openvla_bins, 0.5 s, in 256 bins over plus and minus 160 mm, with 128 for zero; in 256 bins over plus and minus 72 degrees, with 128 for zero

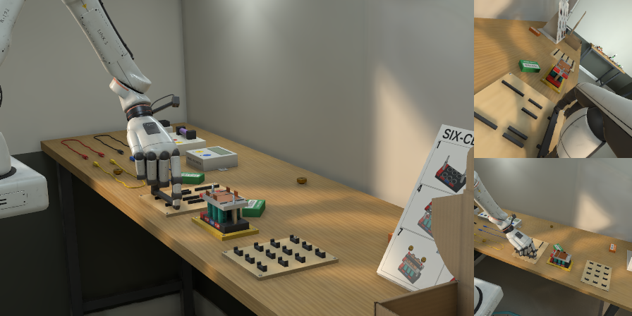R -175 89 1924, 4 97 24, 45 20 -87, 79, tips 21 -2 178, 22 134 179, 9 62 91, -14 59 81, -31 59 73. Camera 567, -3 -97 -24

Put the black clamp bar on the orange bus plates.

134 100 109 128 128 128 122 128 128 128 128 128 128 128 130 127 128 129 127 128 128 128
